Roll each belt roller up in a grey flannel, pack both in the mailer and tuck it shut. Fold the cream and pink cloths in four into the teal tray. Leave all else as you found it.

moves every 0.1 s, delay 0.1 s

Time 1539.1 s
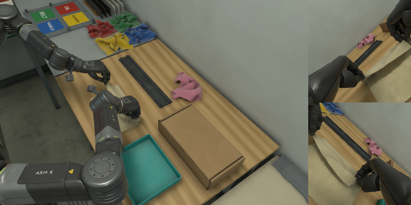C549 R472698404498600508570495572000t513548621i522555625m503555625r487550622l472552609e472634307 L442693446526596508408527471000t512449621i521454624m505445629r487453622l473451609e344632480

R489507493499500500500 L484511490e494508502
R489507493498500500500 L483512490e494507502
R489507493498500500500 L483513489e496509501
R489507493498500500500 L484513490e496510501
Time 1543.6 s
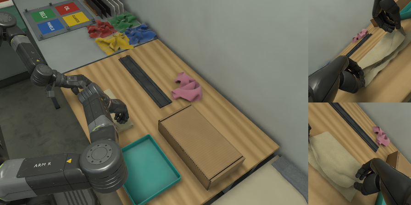C549 R459699398488599488572517568013t515533625i521560625m504561625r487561621l472563609e472630313 L423705437526596508408527471010t515466624i521441625m504441625r487440622l472438609e336641481

R500498499t500496500i500504500m500504500r500504500l500504500 Lt500504500i500496500m500496500r500496500l500496500
Rt500497500i500504500m500503500r500503500l500503500 L499497499
R499496499t500496500i500504500m500504500r500504500l500504500 L499496499t500504500i500496500m500497500r500496500l500496500
R498495499500499500500 L498494499499501501500r500498500l500498500
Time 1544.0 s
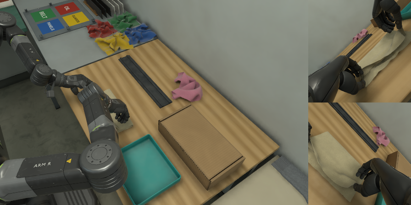C549 R459698398488599488572517568022t515529625i521565625m504565625r487565621l472568609e472630313 L423704437526596508408527471018t515469624i521437625m504437625r487436622l472434609e336641481

R498493499501498500500t500497499i500503500m500503500r500503500l500503500 L498493499499502502500t500503500i500497500m500497500r500497500l500497500
R498491498501497499500 L497490499499503503500
R498489498501496499500t500497500i500503500m500502500r500502500l500502500 L497488499499504504500t500503500i500498500m500497500r500497500l500498500
R498488499501495499500r500502500 L498487499499505504500
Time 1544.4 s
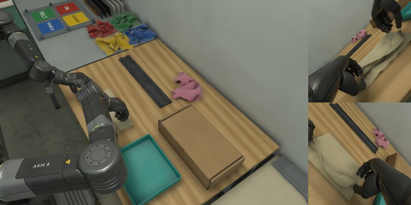C549 R458695398489599489569515571028t515526624i521568625m504568625r487568621l472571609e471628311 L422701437522597506406523474024t515472624i521434625m504434625r487433622l473431609e334637482

R497488500502493499500m500502500r500502500l500502500 L499487501499506504500t500503500i500498500m500498500r500498500l500498500
R496488500502492499500 L500485503500508504500
R495488500502490499500t500499500i500501500m500502500r500502500l500502500 L502484504500510505500t500502500i500498500m500498500r500498500l500497500
R494487501503488498500r500501500e499498496 L503483506500513506500e493478498
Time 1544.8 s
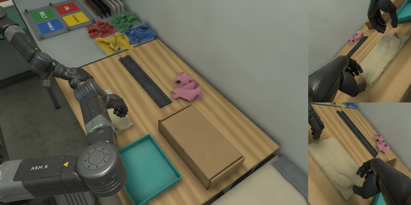C549 R457690398492599490561513579031t515524625i521570625m504570625r487571622l472572609e471627309 L422695438516599503403517485028t515475624i521432625m504432625r487431622l473429609e330631481

R493486502504486498500t500498500i500502500r500502500l500502500e499494492 L504482507500514506500t500502500i500497500m500497500r500498500l500497500e493476497
R492486502504485498500m500501500r500501500 L505480508500515505500
R493487502503485499500t500498500i500502500m500502500r500502500l500502500 L505481508500515505500t500503500i500497500m500497500r500498500l500498500
R493488502503485499500m500501500r500501500 L505482508500514505500r500498500
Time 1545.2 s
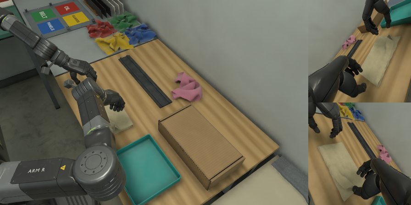C549 R454685400496600494543507590035t514522625i521572625m504572625r487572622l472574609e471625306 L424688442509600500401509506033t515477624i521429625m504429625r487429622l473426609e328623480

R495490502503488499500t501498500i500502500m500502500r500501500 L505486507500512505500t500503500i500498500m500498500r500497500l500498500
R495492501502491499500m500501500r500501500l500501500 L504488505500510504500
R496495500501494499500 L502492502500507502500
hold
